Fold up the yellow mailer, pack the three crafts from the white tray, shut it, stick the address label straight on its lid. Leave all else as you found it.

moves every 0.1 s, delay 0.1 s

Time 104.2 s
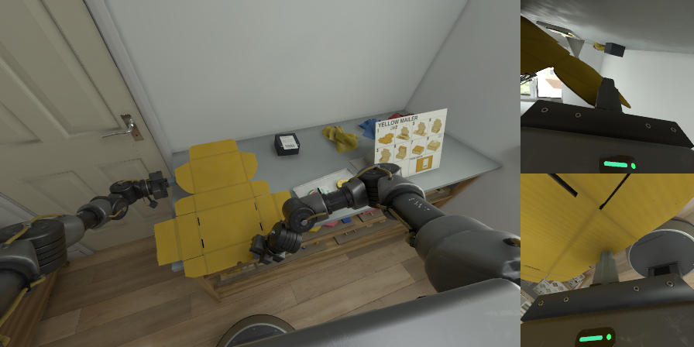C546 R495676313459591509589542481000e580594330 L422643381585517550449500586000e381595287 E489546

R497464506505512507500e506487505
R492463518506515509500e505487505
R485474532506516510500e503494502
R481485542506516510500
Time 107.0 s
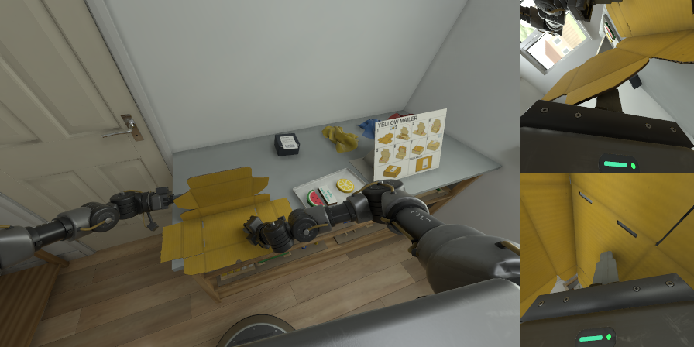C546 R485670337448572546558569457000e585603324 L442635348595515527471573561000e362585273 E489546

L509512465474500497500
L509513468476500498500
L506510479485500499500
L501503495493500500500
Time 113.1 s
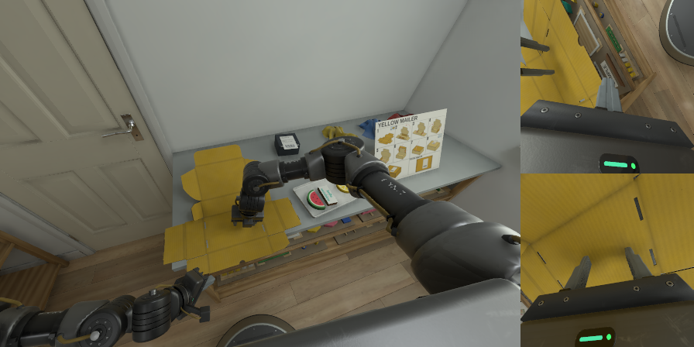C546 R483668343485598516598513513066e550578338 L462670292535579550456561434000e368611253 E489546

R499507506499492492500 L510524510
R500509501
R501510499500500500500
R501508499
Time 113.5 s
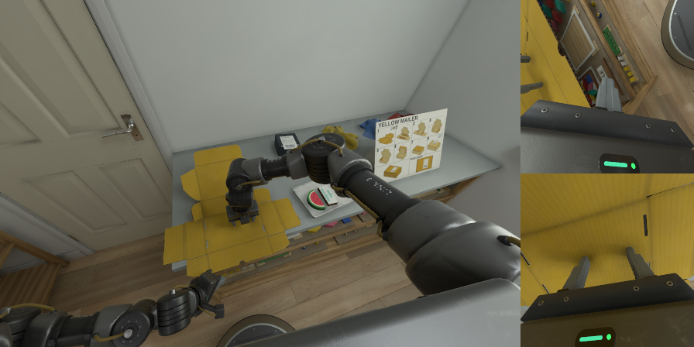C546 R482671345496599513596500527066e540576336 L466681295535579551456562435000e374618252 E489546

R501507500
hold
hold
hold
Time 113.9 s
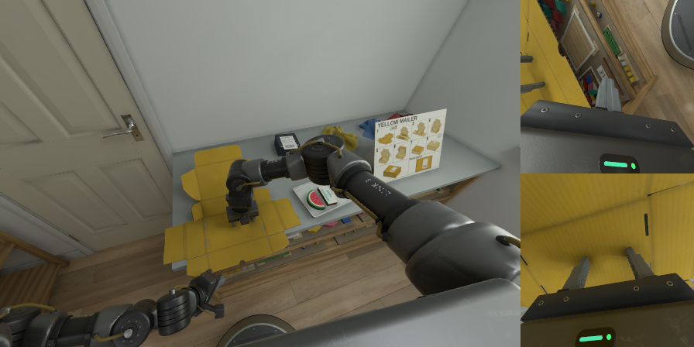C546 R482671345496599514596500527066e539576336 L466681295535579551456562435000e374618252 E489546

hold
hold
hold
L500500502
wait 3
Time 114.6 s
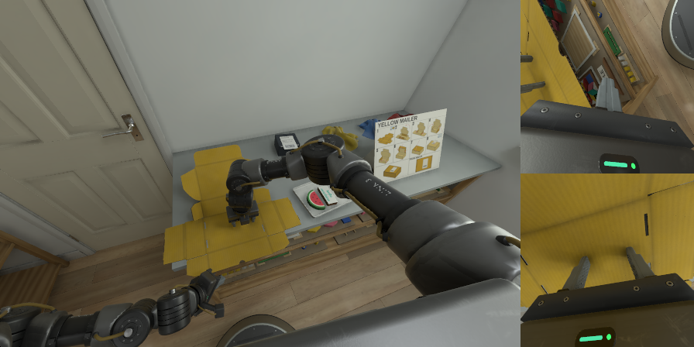C546 R482671345496599513596500527066e539576336 L466681296535579551456562435000e374618253 E489546

L499500506
L497500511
L496500515
L496498513
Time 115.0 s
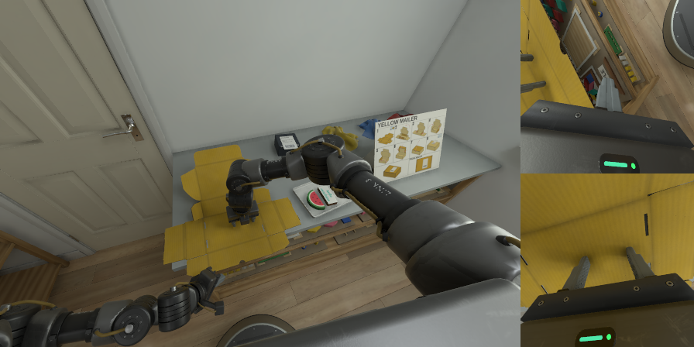C546 R482671345496599513596500527066e539576336 L466681298535579551456562435000e373616255 E489546

L498486509
L499474507
L498468509
L498468512e494475527
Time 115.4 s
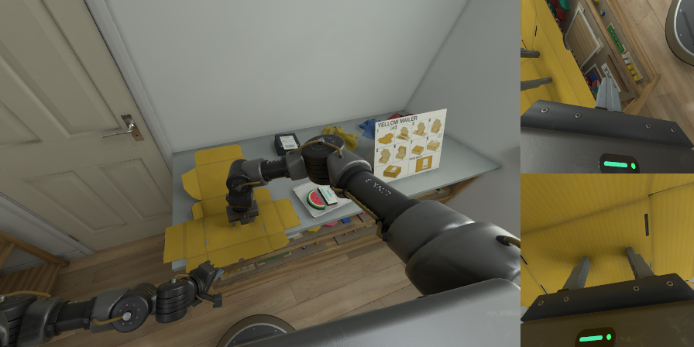C546 R482671346496599514596500527066e540576337 L465674301535579551456562435000e371612260 E489546

L496469517e496469534
R501507499 L495473522e498467536
L494478527e499468533
L493483529e500471528
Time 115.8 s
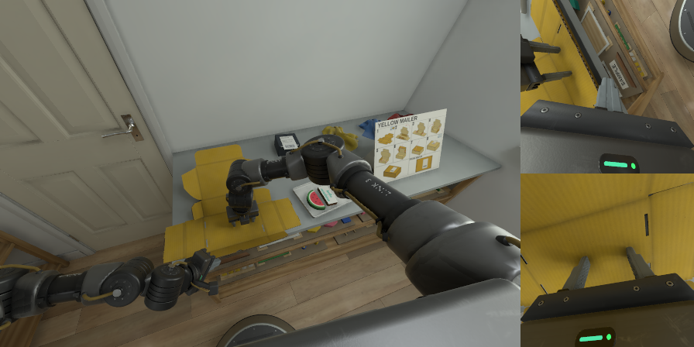C546 R482671346496599514596500527066e539576336 L463663308535579551456562435000e370600272 E489546

L493488532
L492492535
L492500535
L492505529
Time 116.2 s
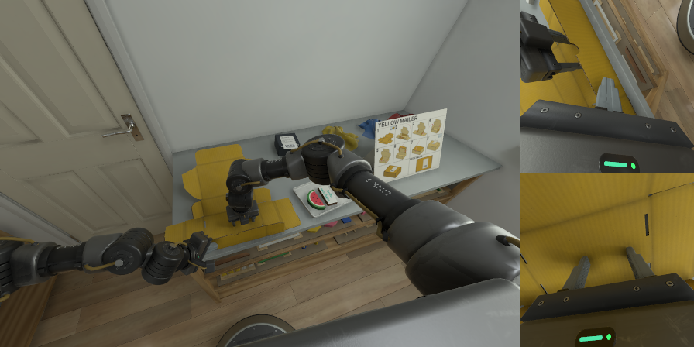C546 R482671346496599514596500527066e539576336 L459659320535579550456561435000e370592278 E489546

L496501504498500498500
L500494478495499496500
L494497462493499495500
L484505460492500495500
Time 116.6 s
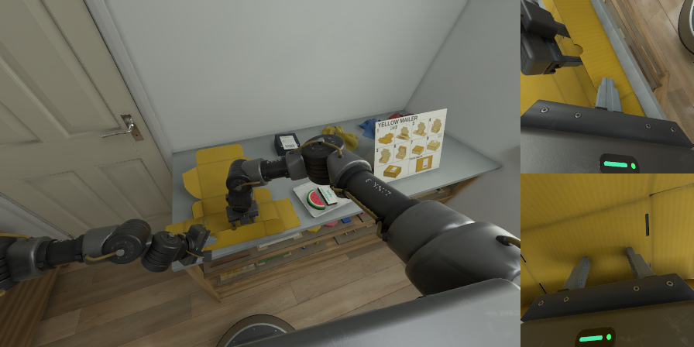C546 R482671345496599514596500527066e539576336 L458659320537580548458560432000e368591277 E489546

L473510464492500495500e471494462
L468511471492500494500e471489460
L462512481492500494500
L461512490493500495500
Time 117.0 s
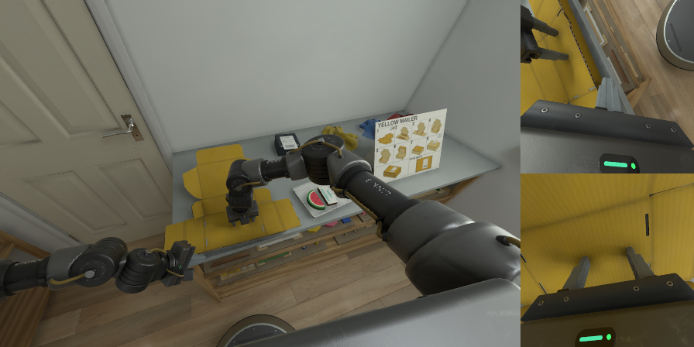C546 R482671346496599514596500527066e540576336 L447663304544581538463555425000e356588259 E489546

L473507497495500497500
L489503500
hold
R501507499
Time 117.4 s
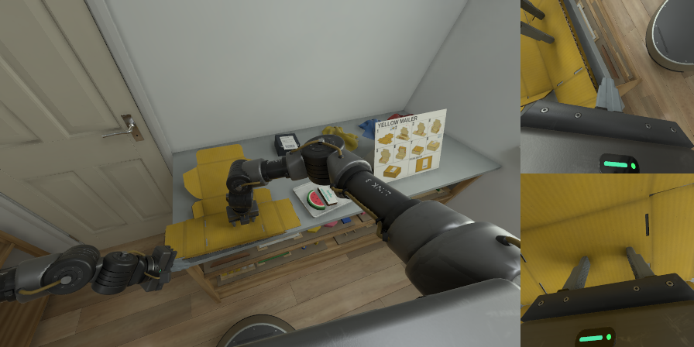C546 R482671346496599514596500527066e540576336 L438665303547582534465552422000e352585254 E489546

hold
L501499506499499500500
L502495516496498500500
L501492525492497501500
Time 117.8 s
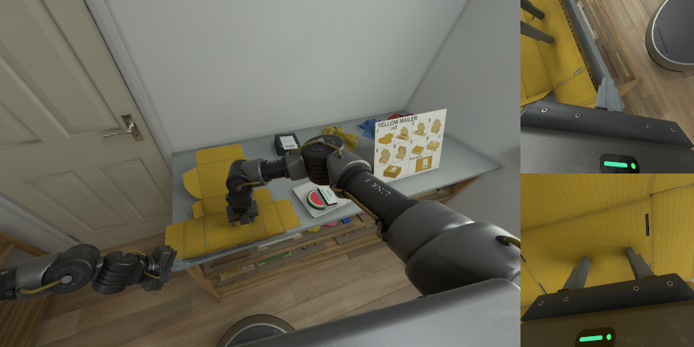C546 R482671346496599514596500527066e540576337 L439665304546582533465551421000e353585257 E489546

L498490530489495501500
L499491530487494501500
L502492530486493501500
L509493527486493501500
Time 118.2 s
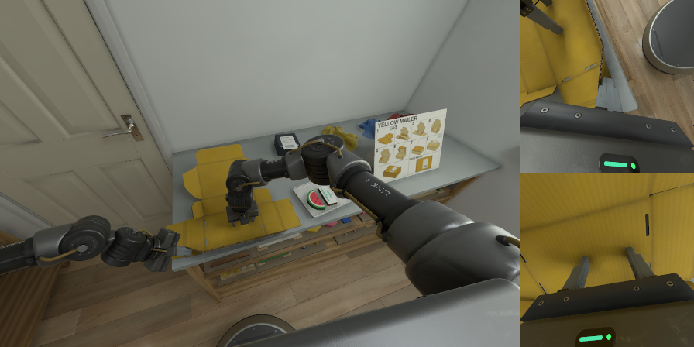C546 R482671346496599514596500527066e539576336 L438662313544586525470540414000e356581267 E489546

L516492524486493501500e525488540
L523492517486492501500
L527493510486491502500
L529497501485491503500
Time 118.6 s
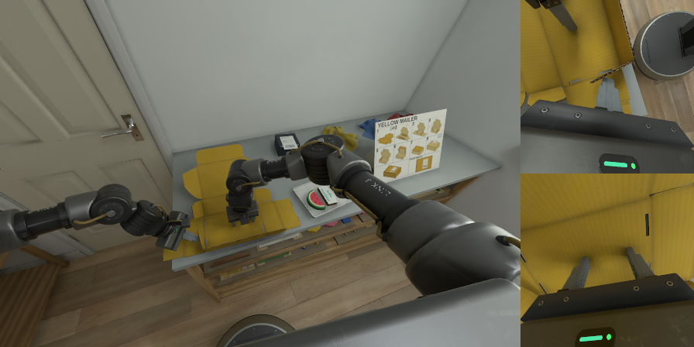C546 R482671346496599514596500527066e539576336 L445658323541591510481520404000e369576286 E489546

L529499495485491503500
L528503491487492503500
L526507488491496504500
L514503492495499504500
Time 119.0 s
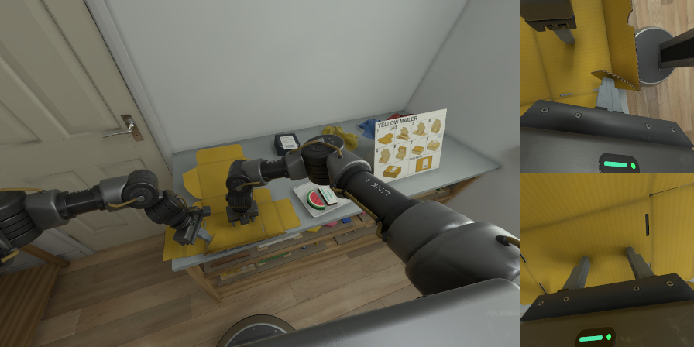C546 R482671346496599514596500527066e539576336 L455658321537593498491502400000e378577294 E489546

L494493505
L477484514
L469482514
L472484513500498502522
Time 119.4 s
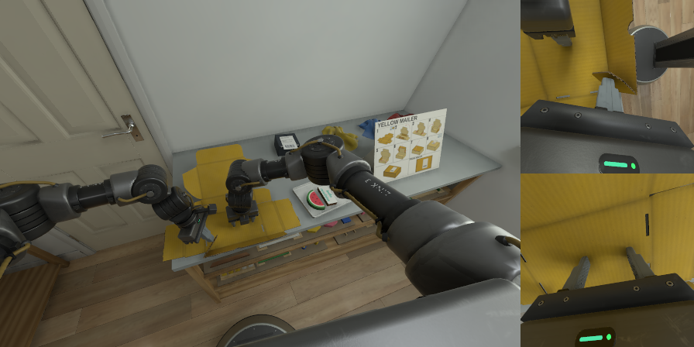C546 R482671346496599514596500527066e539576336 L455656321534594495492497400000e380575296 E489546

L482488512500493507500
L489490513500490511540e510482512
L492492513499488513540
R501504498 L491491513499487513540
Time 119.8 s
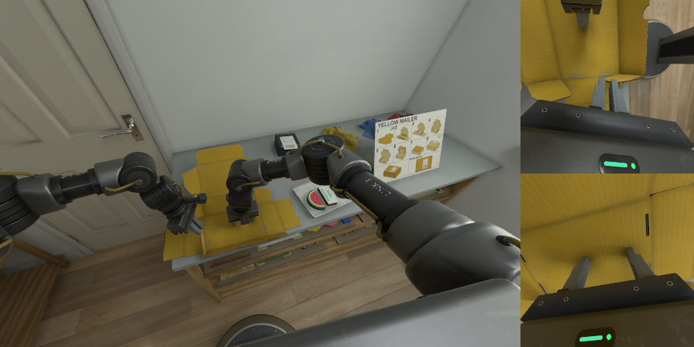C546 R482671346496599514596500527066e539576336 L446650327524597498502497400023e381566299 E489546

R501498497 L491492513500488513535e520479516
R500496489499499499521 L490492513500488512540e523472518
R499496478498498500500 L491490512500488513529e525470517
R498499468498497500535 L495490504496490509535e522473514
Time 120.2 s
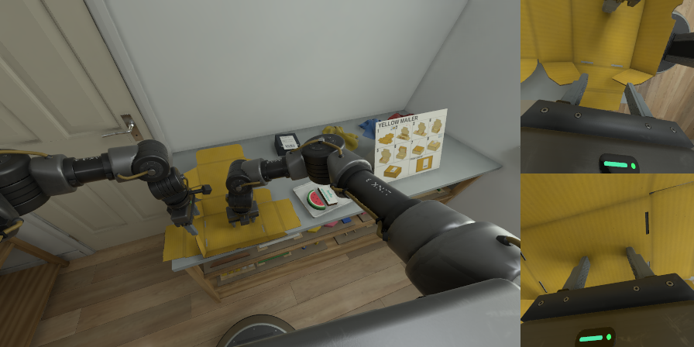C546 R482670343497599513596500527066e540576336 L443647331509600500518498402074e387559303 E489546

R500501463498498500500e498502499 L501490492489492502500e516475509
R502502465498498499500e496503498 L503493486487494498500e509482504
R504501473499499499500e497500499 L502496491
R505500477e496495500
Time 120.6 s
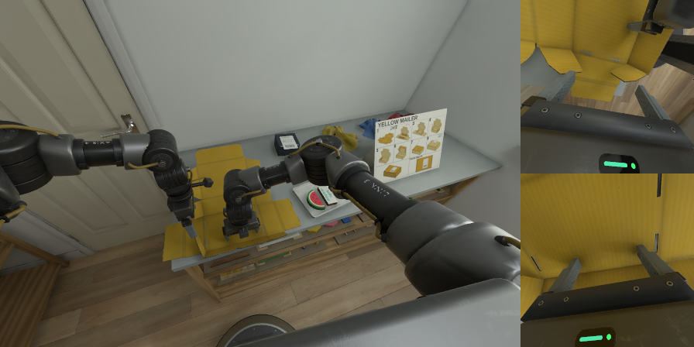C546 R482670329497599510595500531101e538577335 L442643329504599488531487406109e393549307 E489546

R507500480e497494501
R507500479e498498500
R507500479e498502499
R507501478
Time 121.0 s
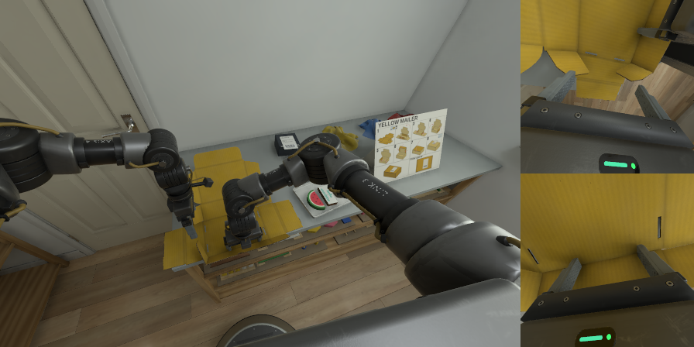C546 R485670320497599510595500531101e537576335 L442643329504599487531486406109e393549307 E489546

R507501478e496501499
R504498491500500500482e496494500
R498495512501500500500
R494494530502500500465
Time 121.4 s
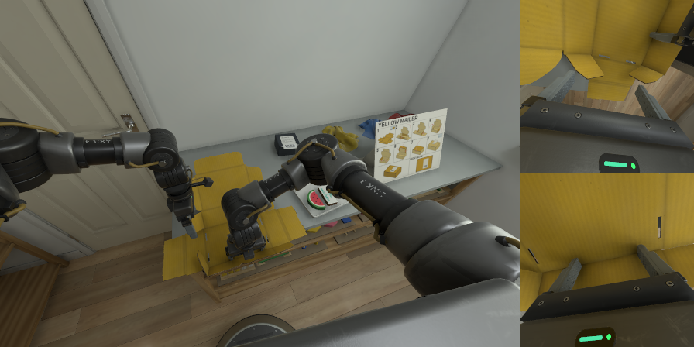C546 R487670315497599511595500531101e536574336 L442643329504599487531487406109e394549307 E489546

R494497537502500501500
R496502530
R498507516
R499509504501500500500
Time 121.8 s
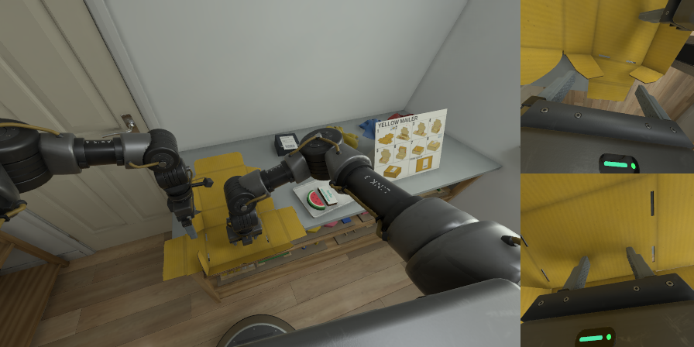C546 R485670327496599512595500531066e538573336 L442643329504599487531486406109e393549307 E489546

R500509500
R500507499
hold
hold
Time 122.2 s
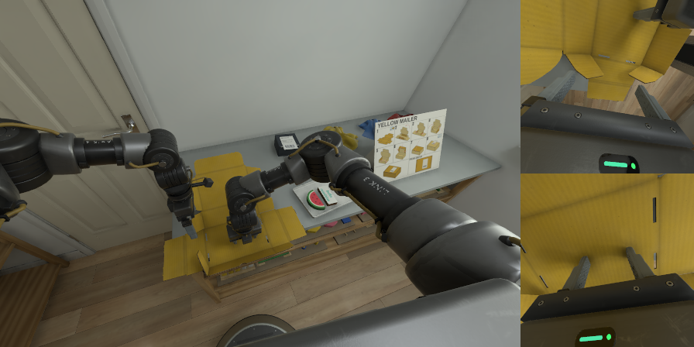C546 R484671328496599514595500531066e538574337 L442643329504599487531487406109e393549308 E489546

hold
hold
L495508510492500497500
L491515519485500495500
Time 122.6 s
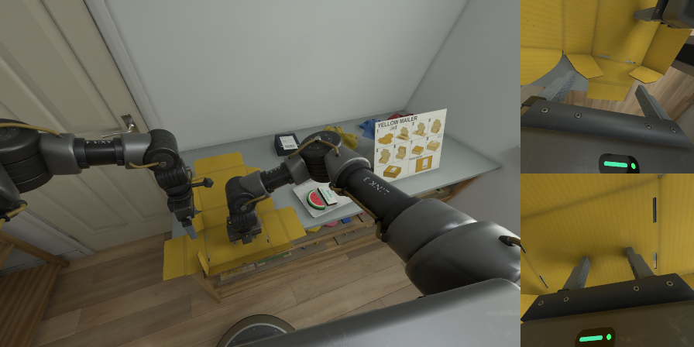C546 R485671328496599514595500531066e538574337 L442643329505599487531486406109e394550308 E489546

L492523519485500495500
L496524511490501497500
L501515493499501500500
L506502479507500503500
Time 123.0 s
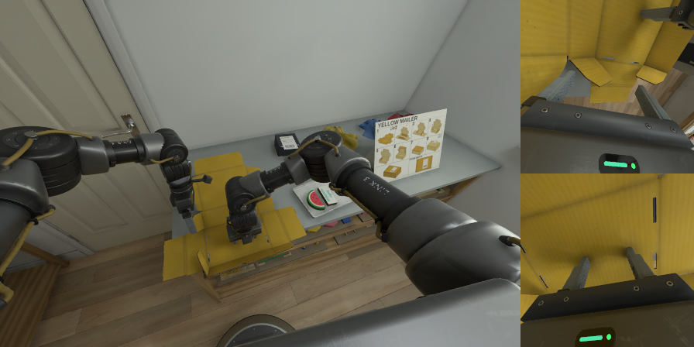C546 R484671328496599513595500531066e538574336 L440652335510594469529467410109e402557310 E489546

L509496471509500503500
L509497470506500501500
L510502471503500500500e487502494
L509505472e492503496
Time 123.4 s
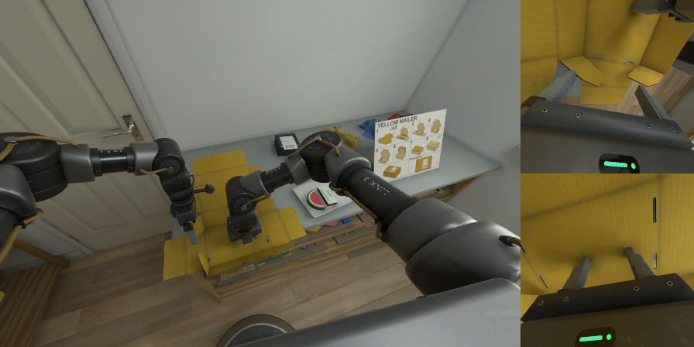C546 R485671328496599514595500531066e538574337 L443651325507597479529478407109e394556308 E489546

L506506480502500501500
L503506490503500501500
L501506496504500501500
L501505498503500501491
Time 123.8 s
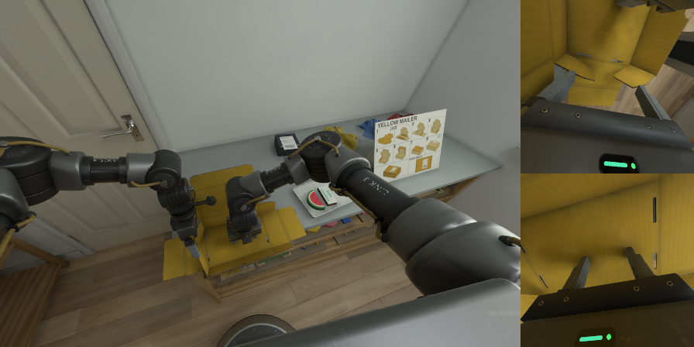C546 R484671328496599514595500531066e538574337 L445653317505599485530484406109e391558306 E489546

L500505500502500501500
L498505503500500501482
L498505505500500500500
L498506506501500500490
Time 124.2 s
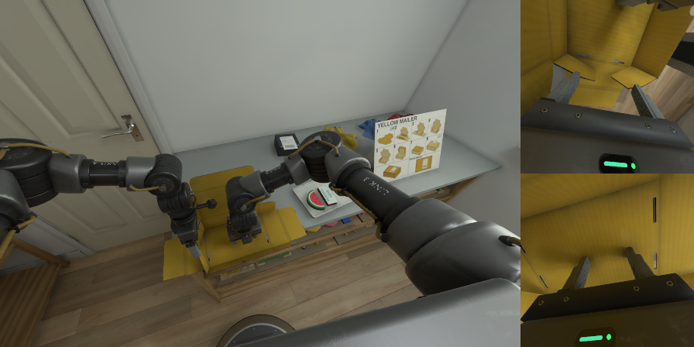C546 R484671328496599514595500531066e538574337 L445653317504599488530487406090e392558307 E489546

L498507506502500500500
L498506505502500501491
L498507506503500502500
L498507506505500502492
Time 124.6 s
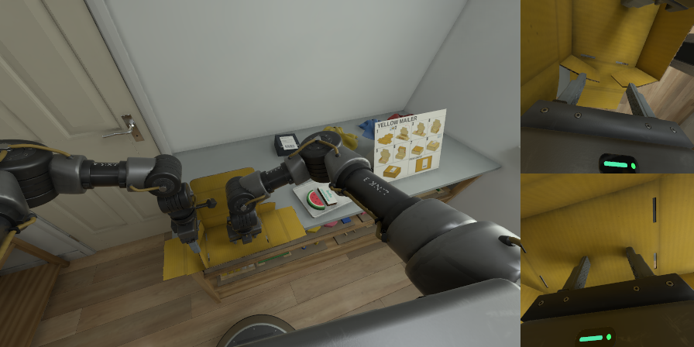C546 R484671328496599514595500531066e538574337 L445654319504599491530490405070e392559307 E489546

L498508506508500502500
L499508505511500503491
L499509505512500504500
R501505499 L500508504512500504500
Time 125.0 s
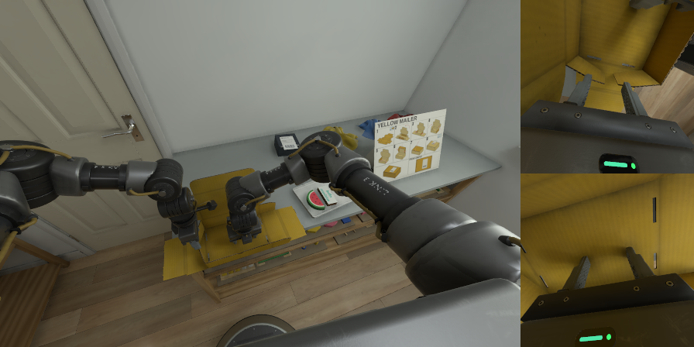C546 R485671328496599514595500531066e538574337 L444656321499600504530504405051e392559307 E489546

R507497498 L505508504507500503500
R516488497498501501480 L510509504
R530483506494506508500 L514509505500500500500
R542484516489512515464 L516510504
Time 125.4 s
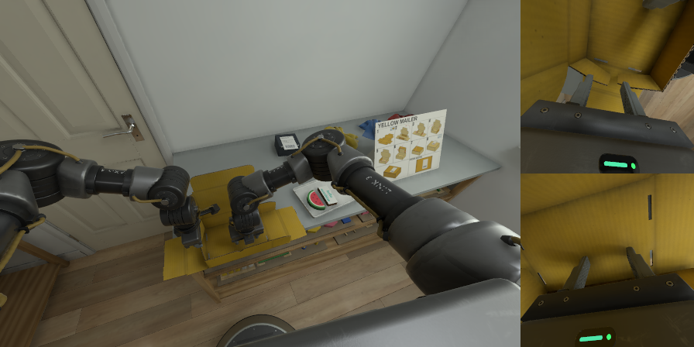C546 R489668327494599512596502530055e548572340 L446656323496599514530514406050e397560309 E489546

R549486523487516520500 L516511504
R549487524486516521477e608498490 L515512503
R546488524486514521500 L508511500e509507503
R541488524486511522496 L501510499e506503502
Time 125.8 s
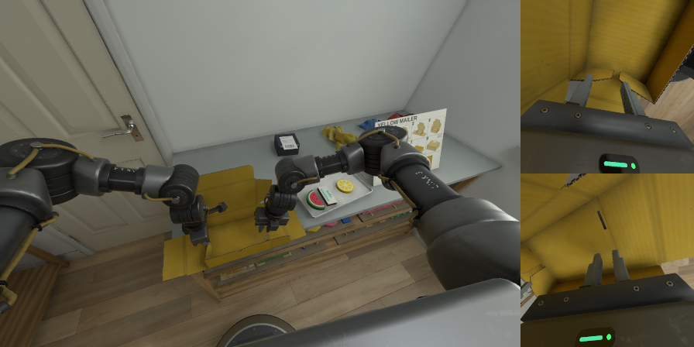C546 R507662335470595498595530506010e588571336 L451656324496599514530514406051e400560310 E489546

R532491524487505524500 Le501504500
R526494524489499526500
R521496526491496528500
R520497527491496527493
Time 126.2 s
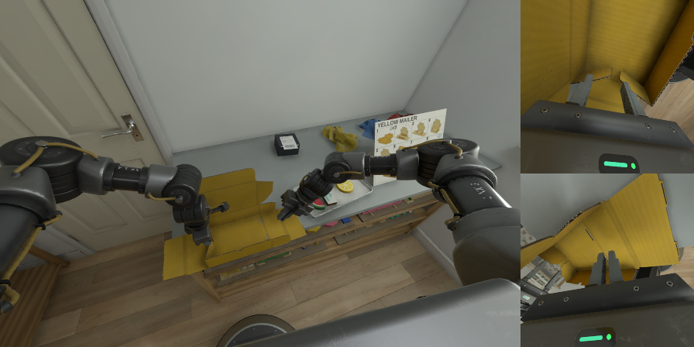C546 R520659345440578485580560494007e610575326 L452657324496599514530514406051e401560311 E489546

R515498532492496524500
R508500538494496519500
R493504544497498511500
R479507545
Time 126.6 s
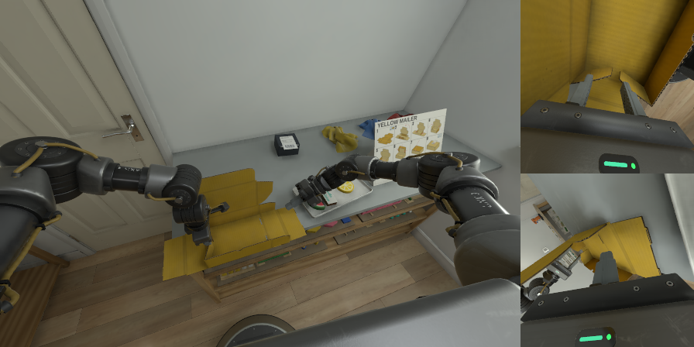C546 R526658359420555475558581491000e603581328 L452656324496599514530514406051e401560311 E489546

R461509527
R452509506500500500500
R464507495
hold
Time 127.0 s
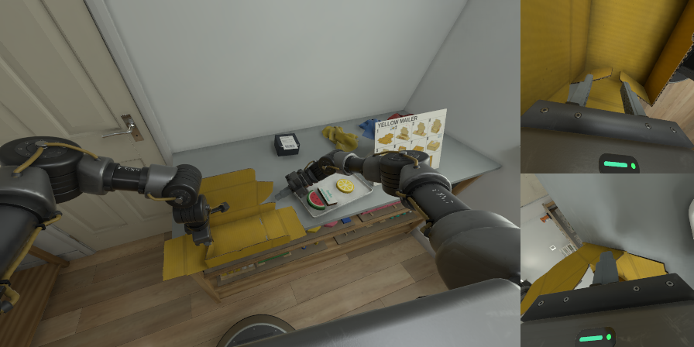C546 R511661367419553474556582491000e588586332 L452656324497599514530514406051e401560310 E489546

hold
R499501501
hold
R498500500
